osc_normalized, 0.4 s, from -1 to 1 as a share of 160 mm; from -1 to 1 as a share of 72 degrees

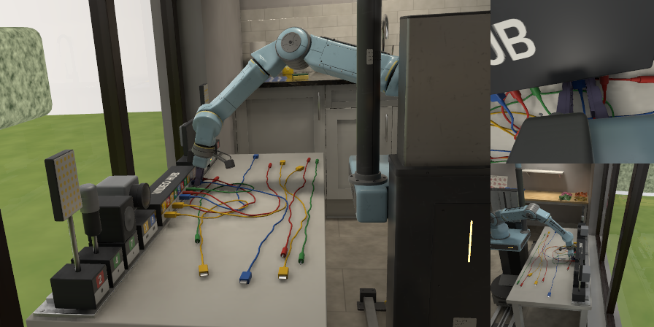R 205 668 37, 1 26 -97, 100 -1 1, 18. Base. Camera -1181 292 469, 95 15 -26, 14 -99 -6

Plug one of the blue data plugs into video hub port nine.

[0.002, -0.001, 0.005, 0.000, 0.005, 0.000, 0.10, 0.000, 0.000, 0.000]
